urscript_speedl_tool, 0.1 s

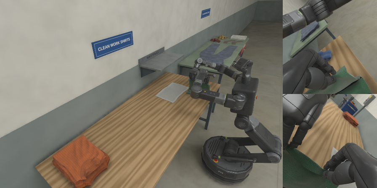R 561 864 1652, -9 99 -12, -60 -14 -79, 0, tips 15 36 126, 22 50 126, 4 50 125, -12 47 122, -28 49 109. L 682 869 1565, 9 99 11, -60 14 -79, 0, tips 14 -37 126, 22 -53 127, 3 -51 126, -13 -47 121, -28 -48 109. Base. Camera 1045, -3 53 85, 100 5 0

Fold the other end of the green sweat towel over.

speedl(in_tool([-0.002, 0.097, -0.092, -0.18, -0.05, -0.01]), a=5) # right
rq_move(255) # right
set_thumb([0.000, 0.000, 0.000]) # right
set_index([0.000, 0.000, 0.000]) # right
set_middle([0.000, 0.000, 0.000]) # right
set_ring([0.000, 0.000, 0.000]) # right
set_little([0.000, 0.000, 0.000]) # right
speedl(in_tool([-0.002, 0.059, -0.118, 0.17, 0.00, 0.00]), a=5) # left
rq_move(255) # left
set_thumb([0.000, 0.000, 0.000]) # left
set_index([0.000, 0.000, 0.000]) # left
set_middle([0.000, 0.000, 0.000]) # left
set_ring([0.000, 0.000, 0.000]) # left
set_little([0.000, 0.000, 0.000]) # left
set_base([0.000, 0.000, 0.00])
